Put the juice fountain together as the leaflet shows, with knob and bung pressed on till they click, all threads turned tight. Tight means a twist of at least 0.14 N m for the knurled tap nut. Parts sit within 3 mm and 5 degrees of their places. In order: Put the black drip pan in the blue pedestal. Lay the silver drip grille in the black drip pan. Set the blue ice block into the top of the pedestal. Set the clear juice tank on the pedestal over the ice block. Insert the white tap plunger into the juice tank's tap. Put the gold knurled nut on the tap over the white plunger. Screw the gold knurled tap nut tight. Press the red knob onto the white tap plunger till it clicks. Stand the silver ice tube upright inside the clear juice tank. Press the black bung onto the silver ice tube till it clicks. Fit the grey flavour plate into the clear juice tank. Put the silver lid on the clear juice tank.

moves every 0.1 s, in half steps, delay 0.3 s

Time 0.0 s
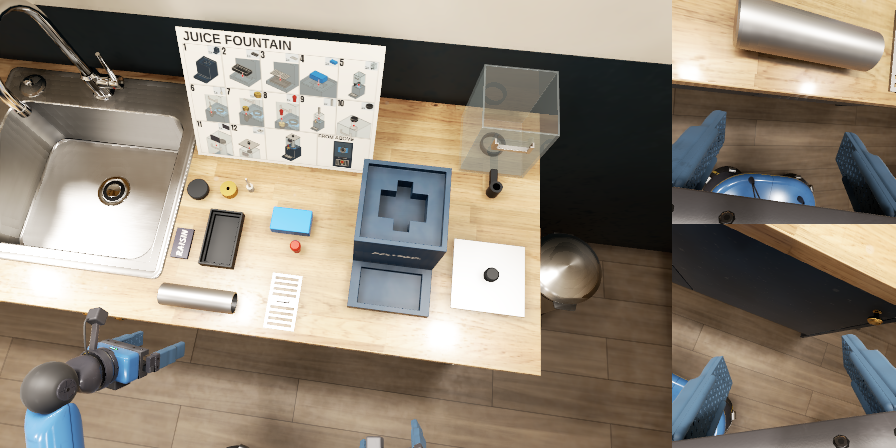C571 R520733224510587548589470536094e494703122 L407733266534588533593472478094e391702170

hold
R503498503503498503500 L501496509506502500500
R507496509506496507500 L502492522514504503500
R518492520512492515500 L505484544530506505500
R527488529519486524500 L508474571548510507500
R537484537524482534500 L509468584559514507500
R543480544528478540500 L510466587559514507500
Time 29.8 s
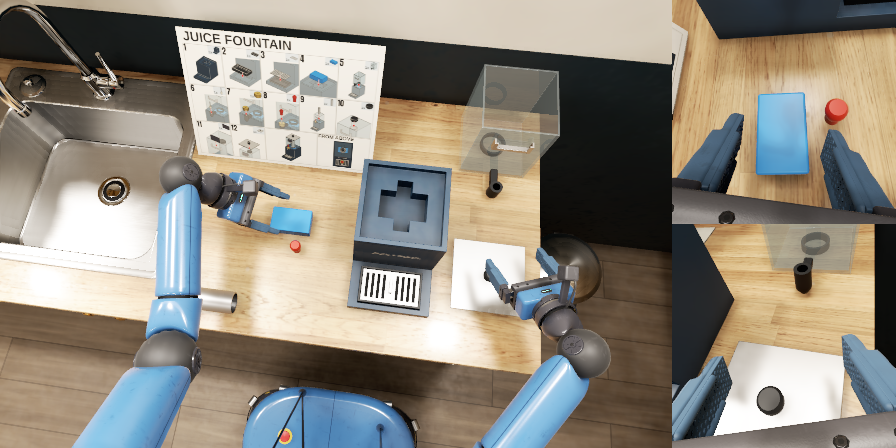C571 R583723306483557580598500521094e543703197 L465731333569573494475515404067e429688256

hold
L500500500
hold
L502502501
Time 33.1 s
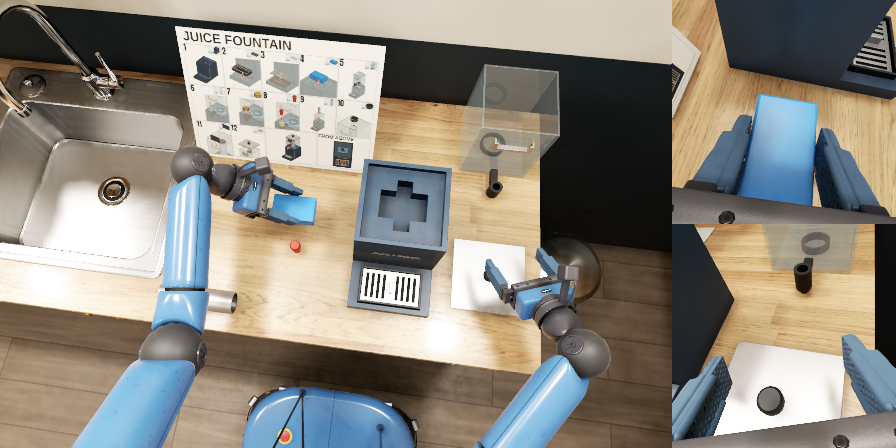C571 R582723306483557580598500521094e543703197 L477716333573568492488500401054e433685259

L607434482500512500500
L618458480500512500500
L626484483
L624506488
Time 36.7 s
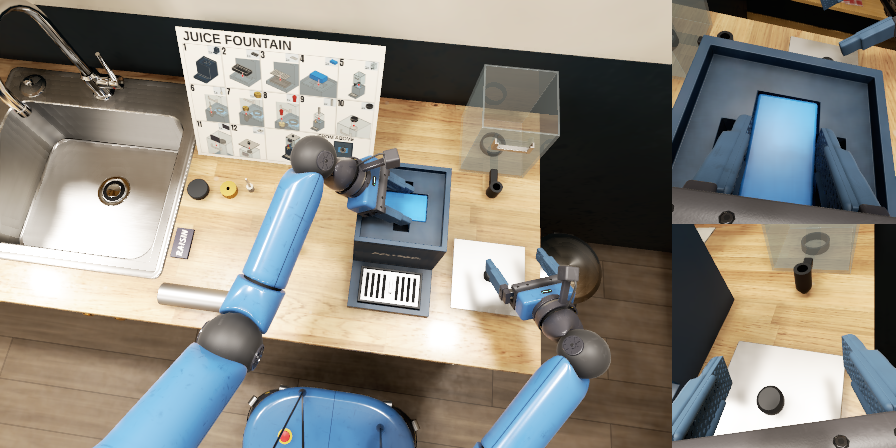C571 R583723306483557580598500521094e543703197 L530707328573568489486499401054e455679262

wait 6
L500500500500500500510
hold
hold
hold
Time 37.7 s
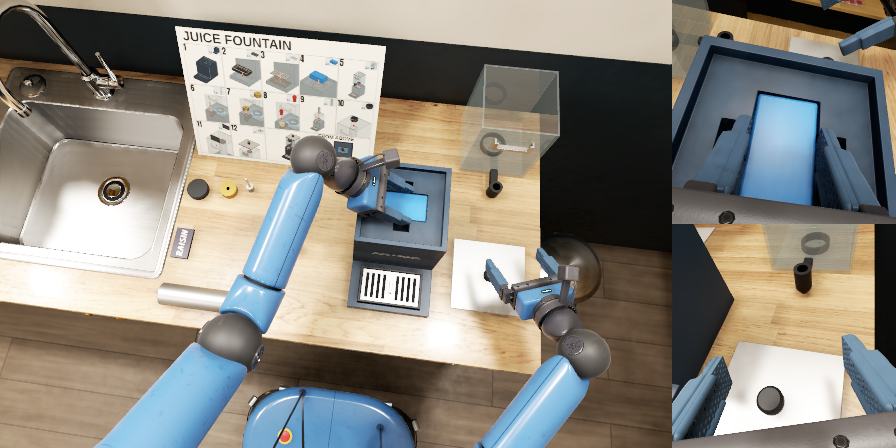C571 R583723306483557580598500521094e543703197 L530707328573568490486499401054e455679262

hold
hold
R505486508501502498460 L498494499
R511472521503506497460 L498486499497500501500
R520452544507510494460 L496472500498498499500
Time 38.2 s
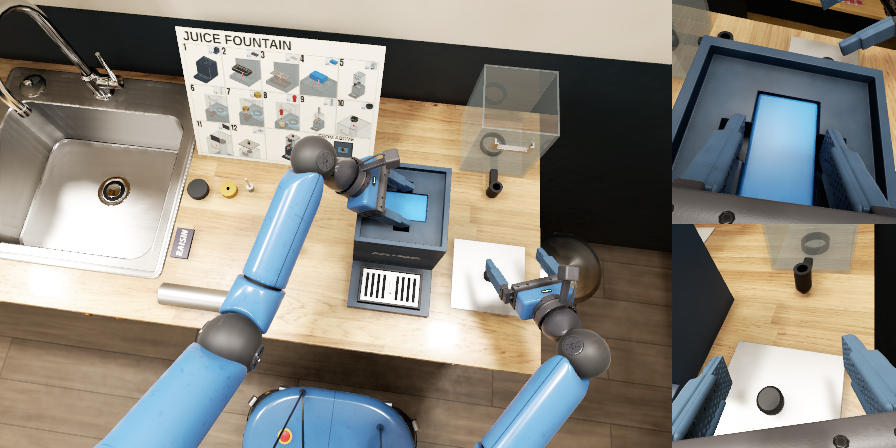C571 R583723306483557580598500521094e543703197 L530707328573568490486499401064e455679262

R529436566507514492500 L490458505499492497500
R533428583507518494500 L467458513499482497500
R535428594507520494460 L443464522500470496500
R535430602506518496469 L412478529501456492500
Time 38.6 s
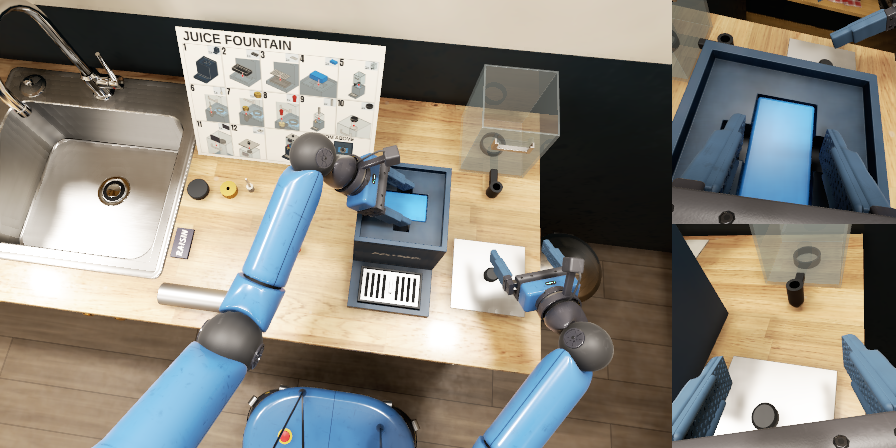C571 R585717311488556582599497517094e545702201 L529704328573568489487499401064e455679262

R531436605504518500500 L389490534503446491500
R532444610501518503500 L379502534503442491500
R534456611499516504500 L377510531503442491500
R534468609493514506500 L376518531505442491500
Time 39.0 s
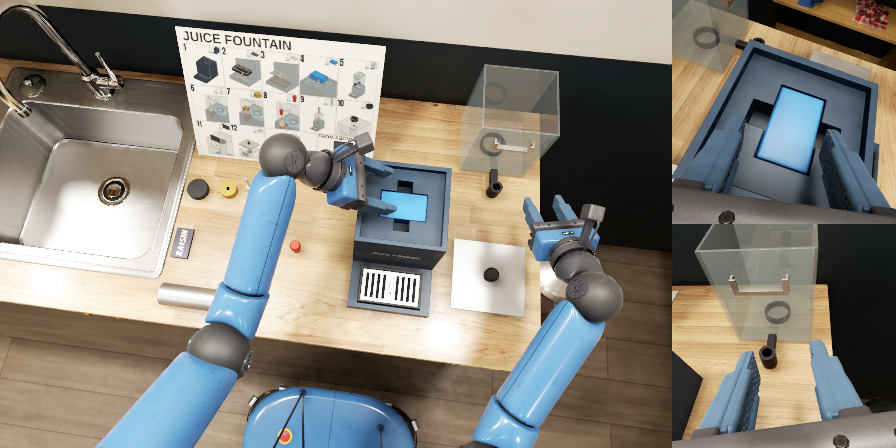C571 R593702331501552585600492503037e553698217 L517696332576565506509499400064e448685257

R532480604489512507500 L376524529505444493500
R528492591485508507500 L376528529507446494500
R522500572485506507500 L374534528506448496500
R513502545487504506500 L376540524506448496500
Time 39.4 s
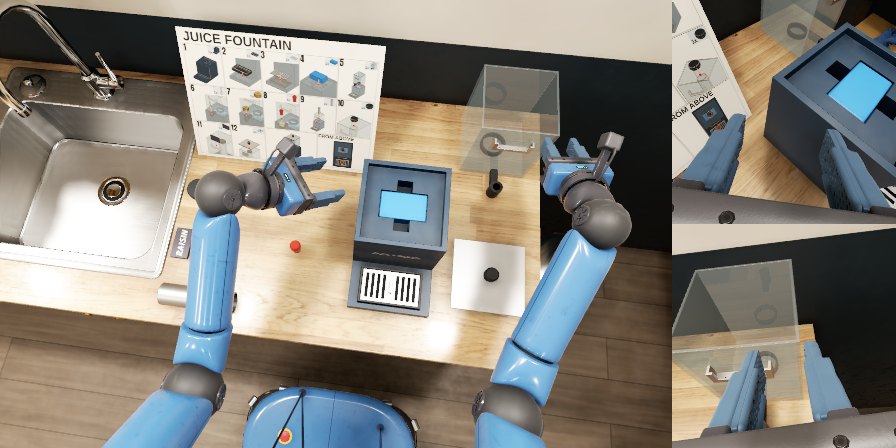C571 R600691359510555583599496490034e563681244 L486699340568558545556499417064e435696239

R506504524490502503500 L378542523506450496500
L388544520507456498500
R502500501499500502500 L403542520506462500500
L431534515504472500500
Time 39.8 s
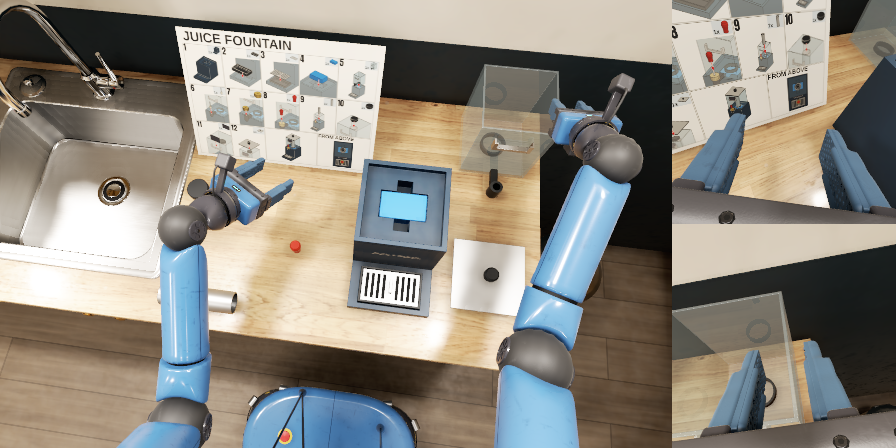C571 R604691373511563577599499487034e567668256 L459707346547553570583499445064e431700227

L458522510502482501500
L482512504500490500500
hold
L500500500
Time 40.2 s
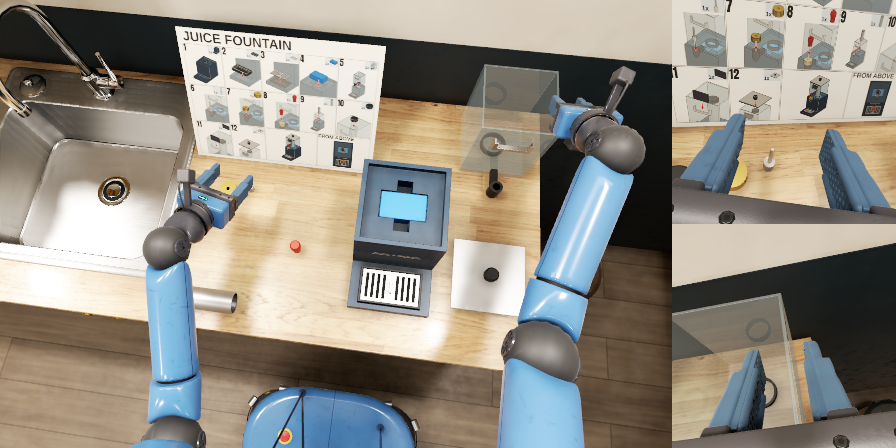C571 R605691374510564576599500487034e567667257 L440714349529550582594500467064e429701223

hold
hold
hold
R500508504 L500500500
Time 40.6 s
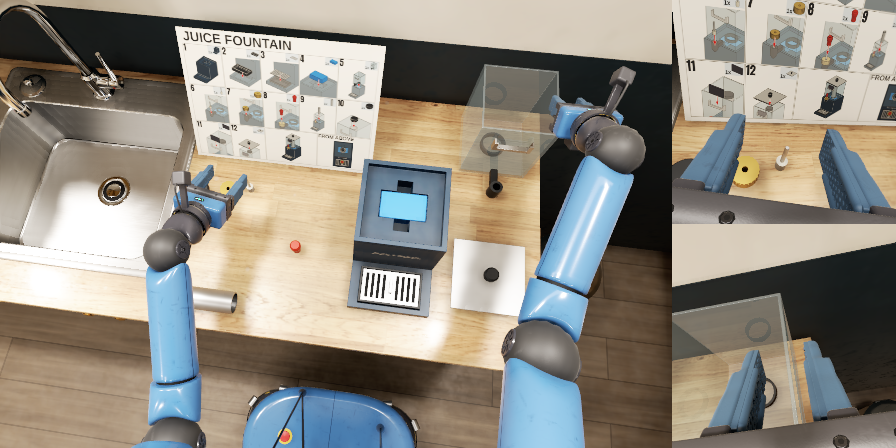C571 R605691374510564576599500487034e567667257 L439715350526550583595500470064e429701223

R500518511
R501526520
R504532525
R503536520
R501534515
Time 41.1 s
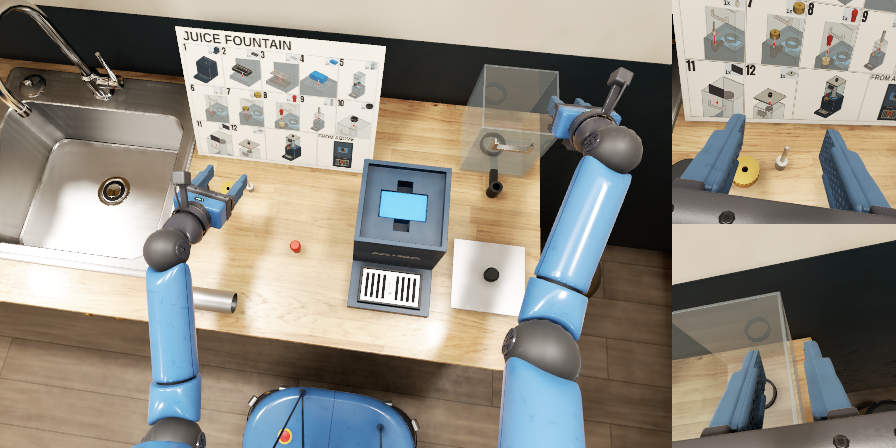C571 R605694375510564576599500487034e567665258 L439715350526550583595500470064e429701223

R501530509
R500526504
R500520500
R500512500
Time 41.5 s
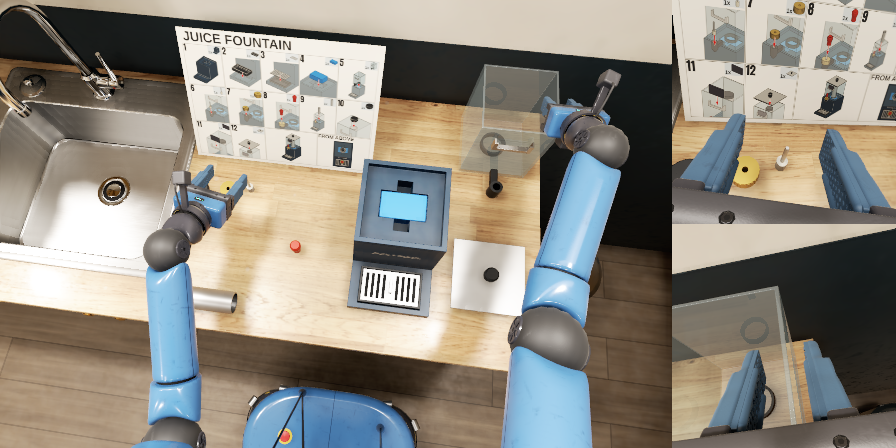C571 R605701379510564576599500487034e568661261 L439715350526550583595500470064e429701223

hold
hold
hold
hold
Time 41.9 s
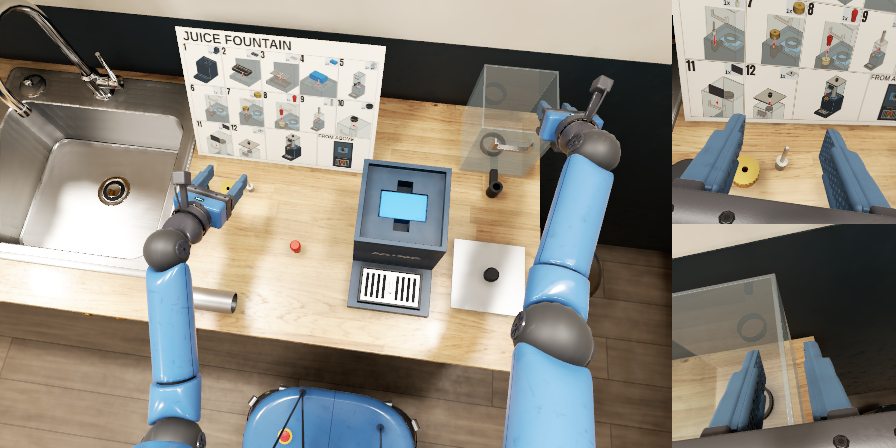C571 R605706380510564576599500487034e568659262 L439715350526550583595500470064e429701223

R500500500500500500466
hold
hold
hold
hold
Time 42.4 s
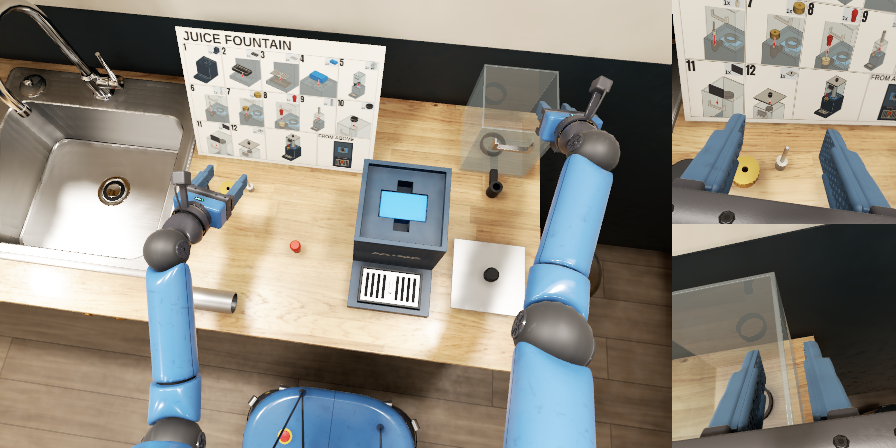C571 R605706380510564576599500487034e568658263 L439715350526550583595500470064e429701223

hold
hold
hold
R498498499
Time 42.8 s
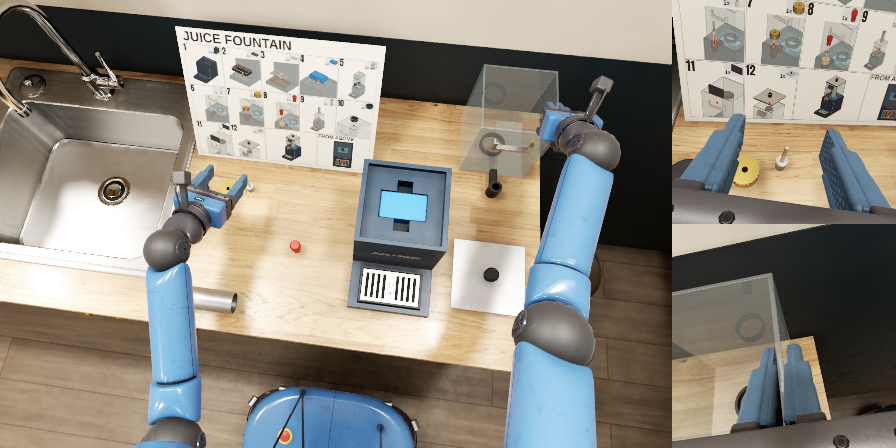C571 R605706380510564576599500487008e568658262 L439715350526550583595500470064e429701223

R498492499
R499480497
R500458496
R497436490
R495418475
R493412461
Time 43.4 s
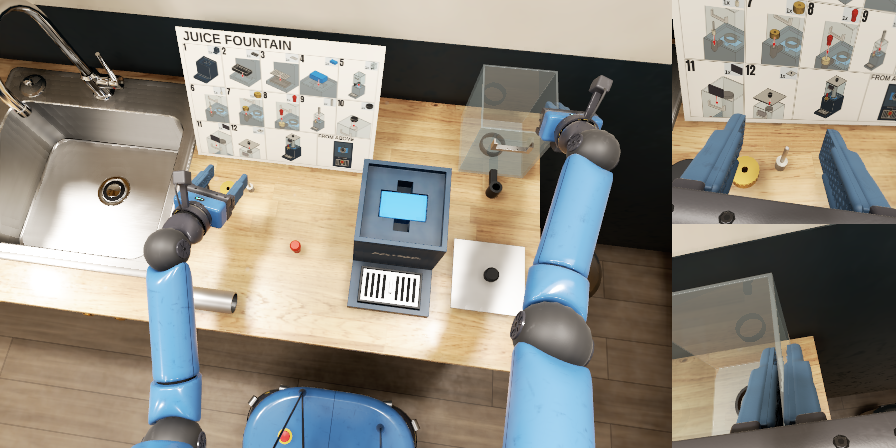C571 R605704380511565575599499487008e568660262 L439715350526550582595500470064e429701223

R493416455
R495430456504502501500
R495450466
R497468480
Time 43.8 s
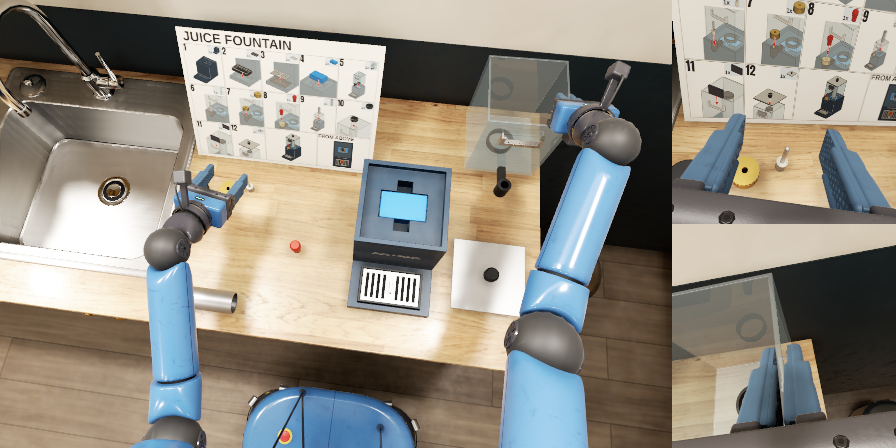C571 R604690375510565575599499487008e567665259 L439715350526550583595500470064e429701223

R497484490
hold
hold
hold
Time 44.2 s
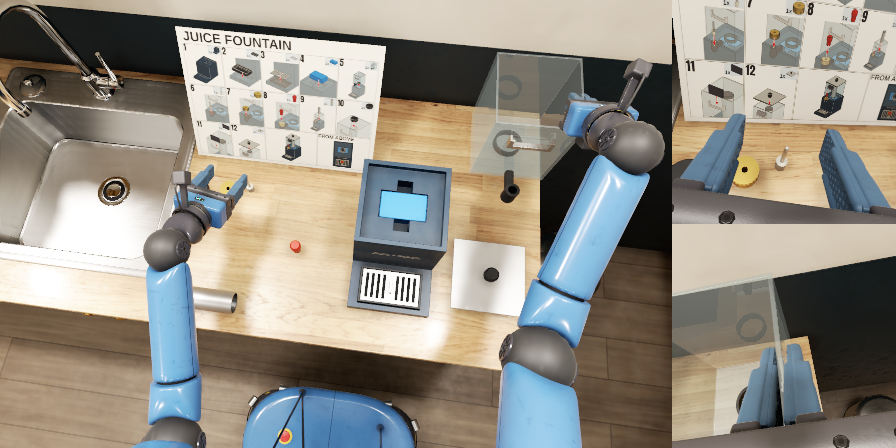C571 R604680368511565575599498487008e566670255 L439715350526550583595500470064e429701223

R499492497502500505500
hold
B499502498
B496507494
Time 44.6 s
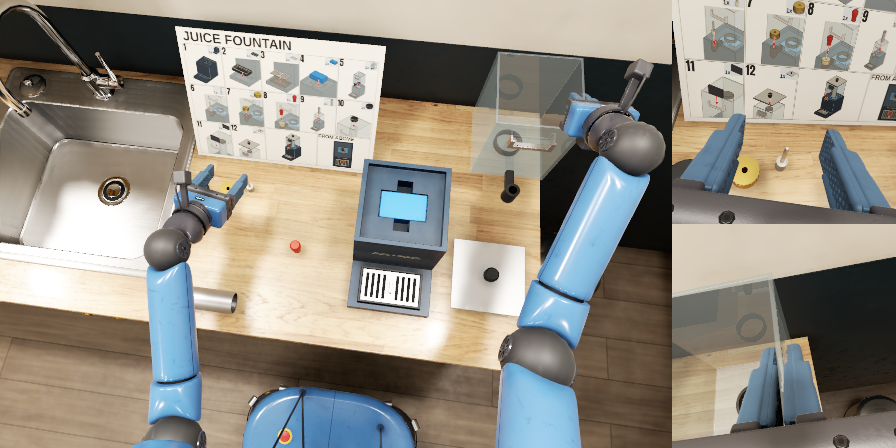C571 R604680368511565575599498486008e566670255 L439715350526550583595500470064e429701223

B492515488
B488523481
R488488491501500503500 B484530475
B481536470
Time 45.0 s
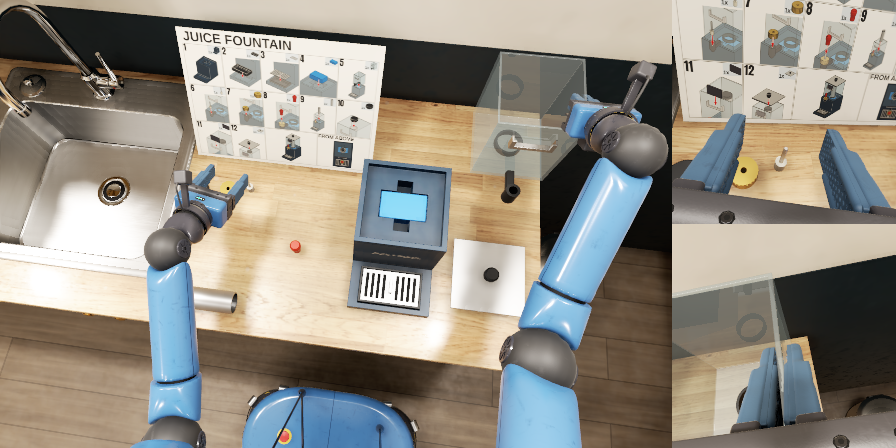C571 R605680366512564576599500485008e565669252 L440716350527550582595500469064e427701223

B479540466
B477544463
B476546461
B476547461
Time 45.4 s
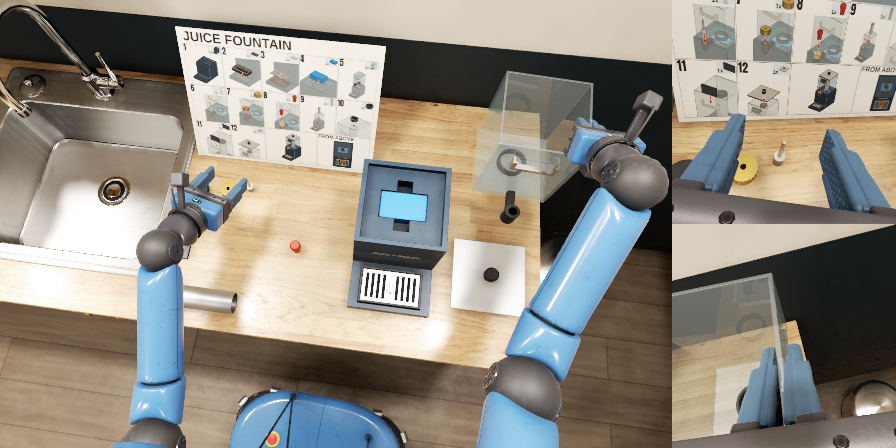C571 R604680350518565574597500477008e555669239 L438715347534550580592500461064e415701222

B477546461
B477544463
R498494499 B479541465
B481536469
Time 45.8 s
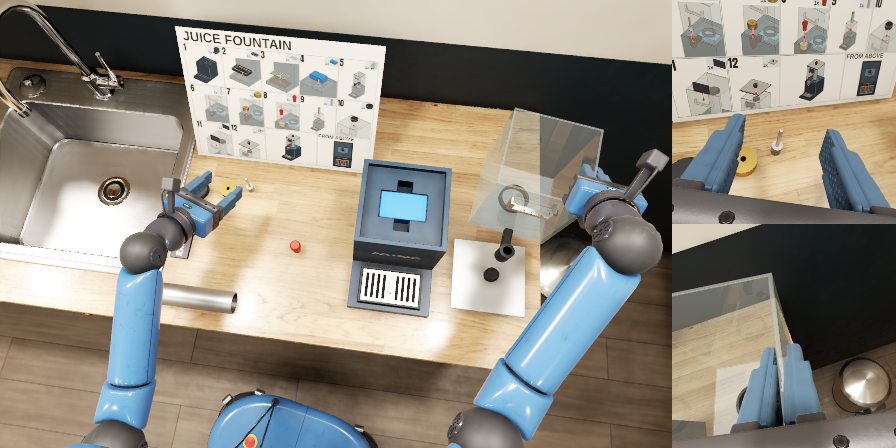C571 R602680327526565572594500466008e540670222 L437715344543550575587500450064e399701222

B484531473
B487524479
B491517486
B495509492
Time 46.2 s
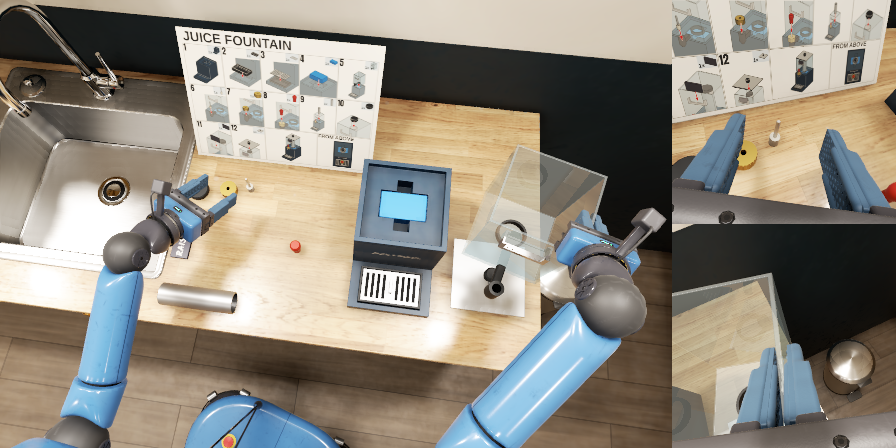C571 R597679307534564569590499456008e526669210 L435715341551550570581500442064e386701224

hold
hold
hold
hold
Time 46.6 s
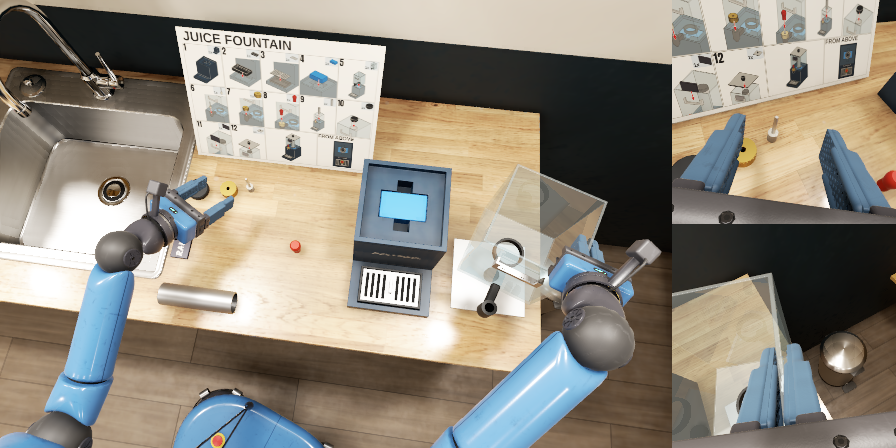C571 R595679301536564567588499453008e522669207 L434715340553550568579500439064e382701225

hold
hold
hold
hold
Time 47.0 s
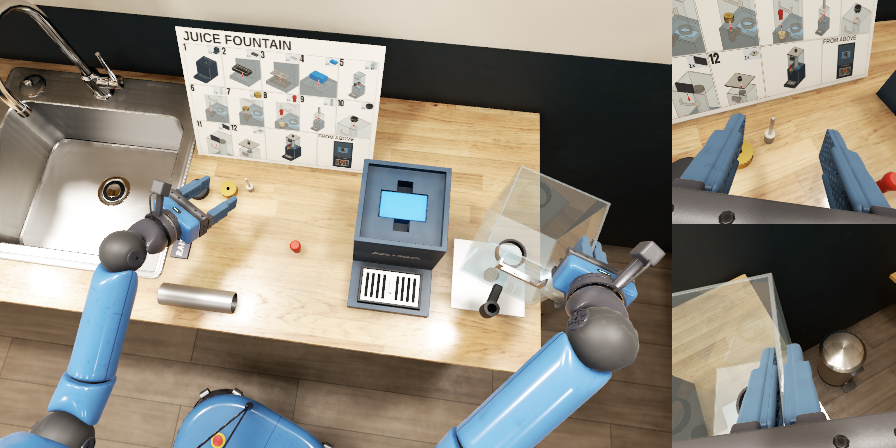C571 R597680300536565567588500453008e522669207 L436715341553550568579500439064e382701225

hold
hold
R496482499
R494464500
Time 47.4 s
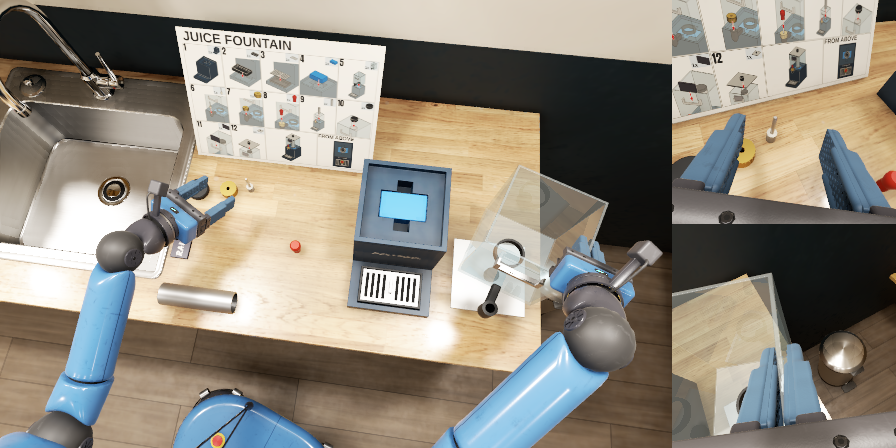C571 R596679301536565567588499453008e522669207 L435715340553550568579500439064e382701225

R488438504501498503500
R479418509500496500500
R468410518500494500500
R454412526502490501500
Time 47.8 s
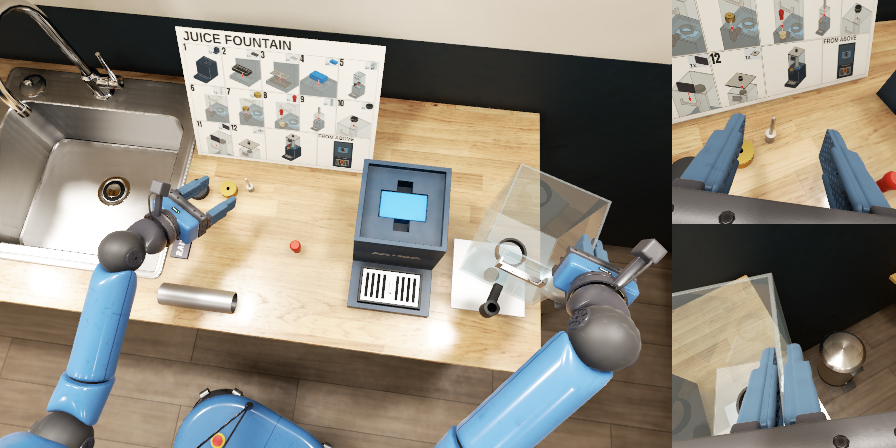C571 R596675301536565567588499453008e523667209 L435715340553550568579500439064e382701225

R438424535502488501500
R423440540502486501500
R413462545501486503500
R407476549501484503500
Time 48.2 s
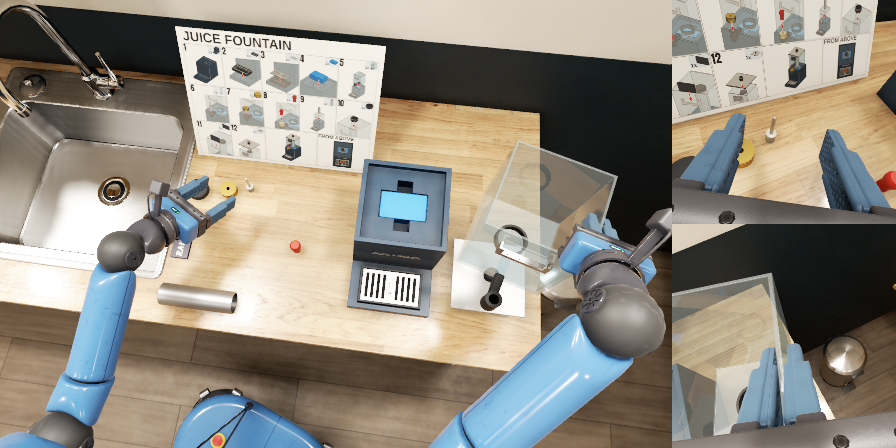C571 R588657306532566568591498459008e523660215 L435715340553550568579500439064e382701225

R403488549500482500500
R403496547500482500500
R407504544499482502500
R412508542499484502500
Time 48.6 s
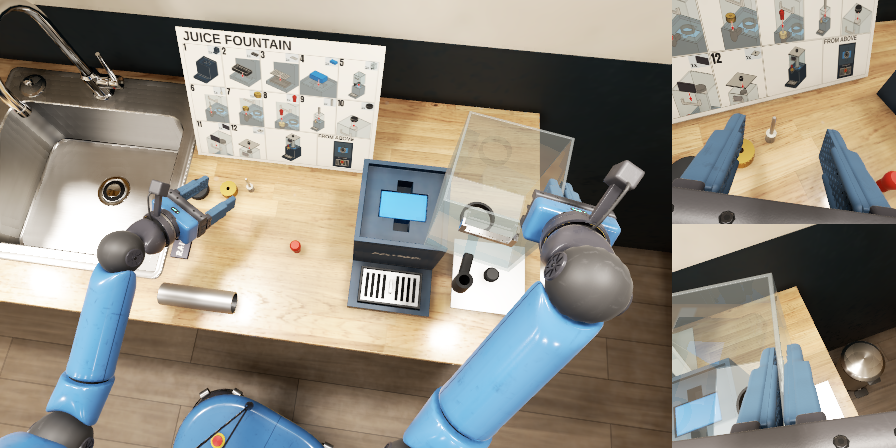C571 R571651315525566570595497468008e518658220 L435715340553550568579500439064e382701225

R428514533497486501500
R449516522499490502500
R472514511499494502500
R489512502
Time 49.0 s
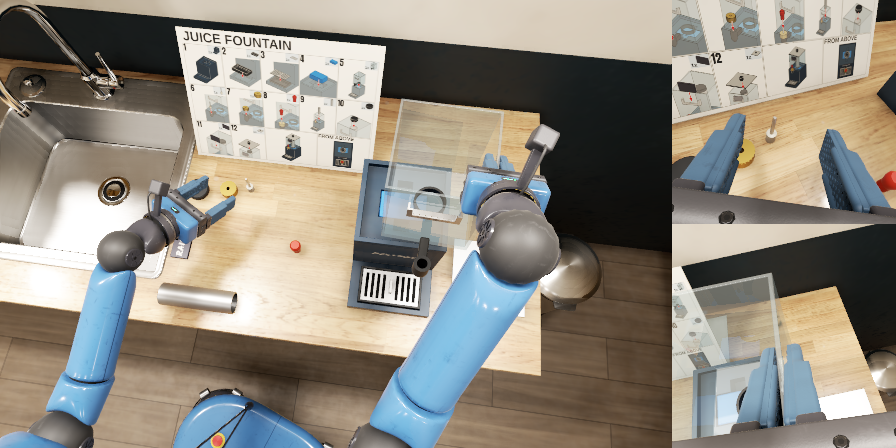C571 R549653326516567572598495482008e508659226 L435715341553550568579500439064e382701225

hold
R500498496
hold
hold
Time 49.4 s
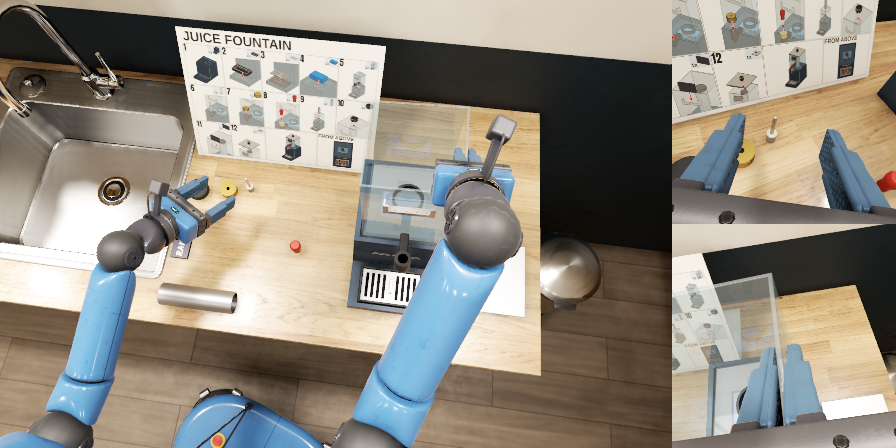C571 R544657329514568572599494486008e506661226 L435715341553550568579500439064e382701225

R497494497
hold
R497494497
R496492494
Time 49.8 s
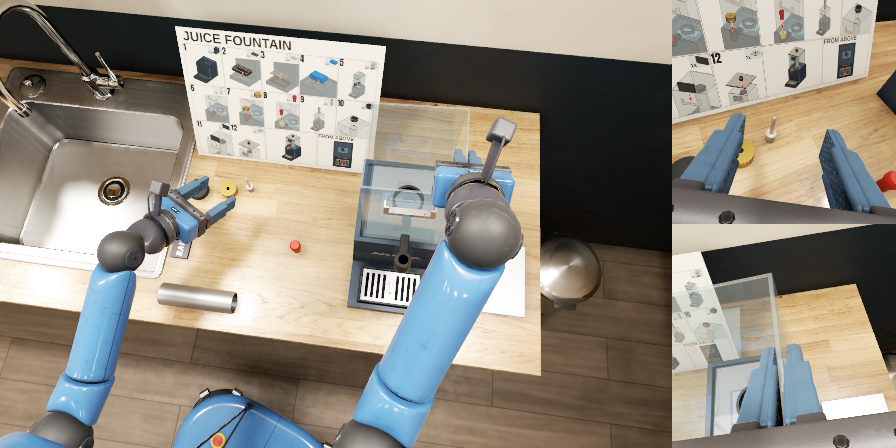C571 R544657329514568572599494486008e506660226 L435715340553550568579500439064e382701225

hold
hold
hold
hold
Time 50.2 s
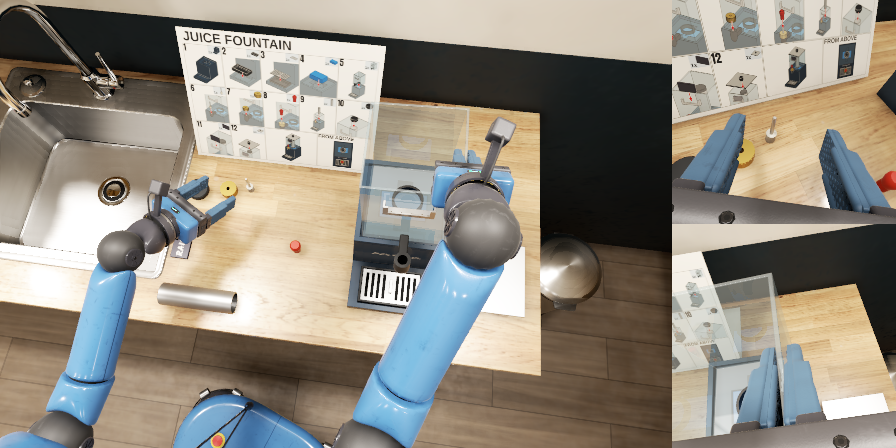C571 R544657328514568572599494486008e506661226 L435715340553550568579500439064e382701225

R499494497500498504500
R499496497
R499500497
R497504497
R497506497
R496504499
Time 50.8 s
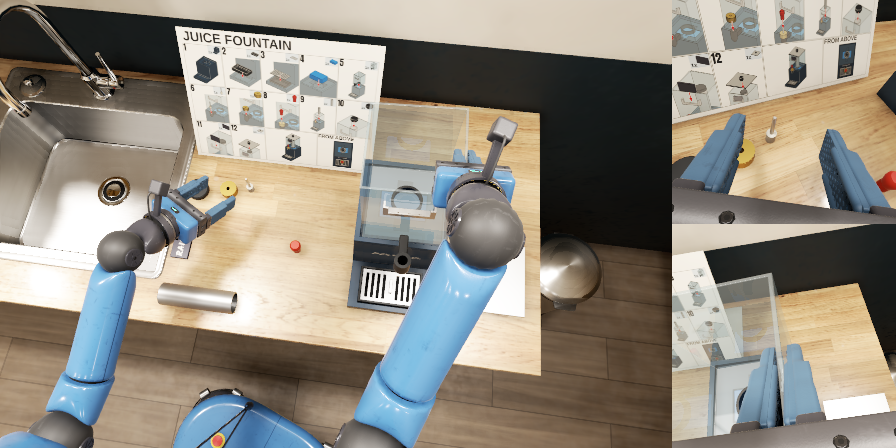C571 R544657328513568572599495487008e507660226 L435715341553550568579500439064e382701225

R493500502
R492498505
R492496505
R496498500502500505500
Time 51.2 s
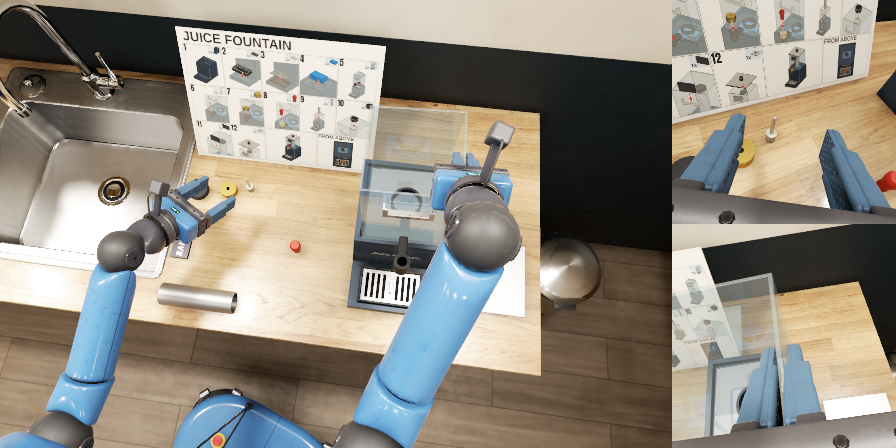C571 R544659329513568572599495487008e506661226 L435715341553550568579500439064e382701225

R498498495505500508500
R501500492507500509500
R502500490507500509500
R501500492
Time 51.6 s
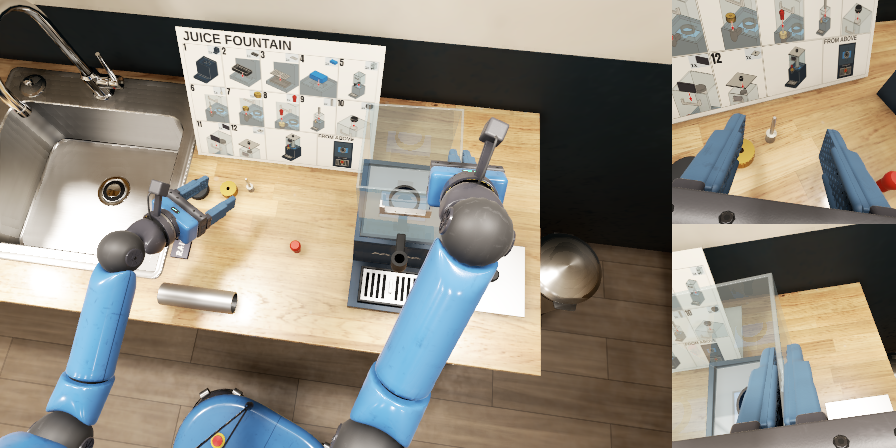C571 R543660330513568572599496487008e506662225 L435715341553550568579500439064e382701225

R501500492506500507500
R501500492506500507500
R501502492
R500504494
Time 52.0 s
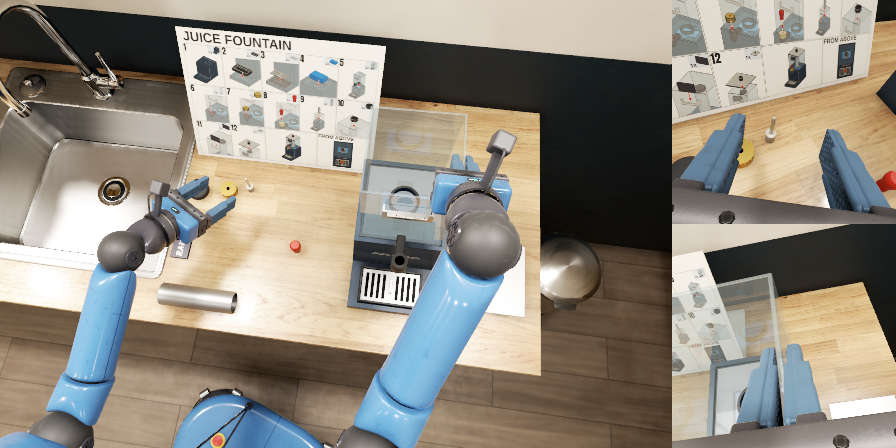C571 R544661328511566574599499486008e507664223 L435715340553550568579500439064e382701225

R500506494502498505500
R500506496
R500504496
hold
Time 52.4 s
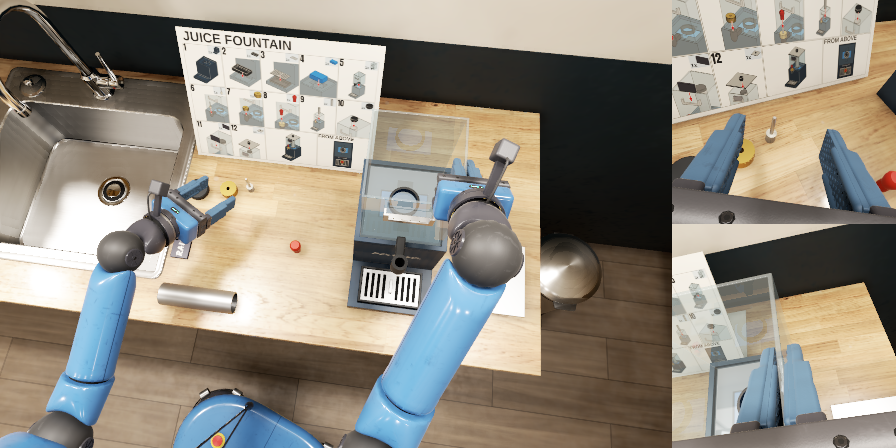C571 R545662327510564576599500486008e507666222 L435715340553550568579500439064e382701225

hold
hold
R499496497
hold
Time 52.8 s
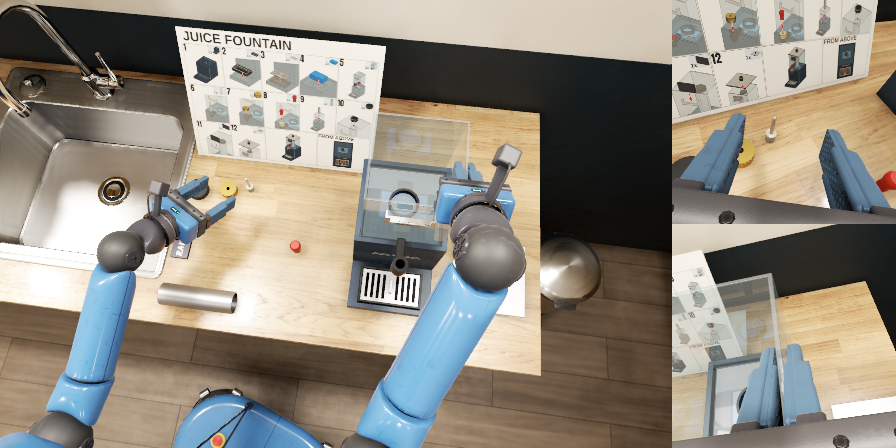C571 R545664327509564576599501487008e507666221 L435715340553550568579500439064e382701225

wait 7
R499498497500500500518
hold
hold
hold
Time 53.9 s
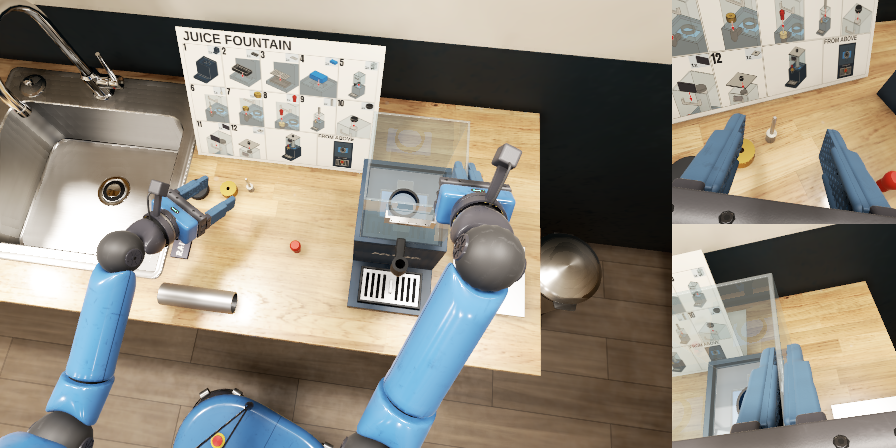C571 R545664327509564576599501487008e507666221 L435715340553550568579500439064e382701225

hold
hold
hold
hold
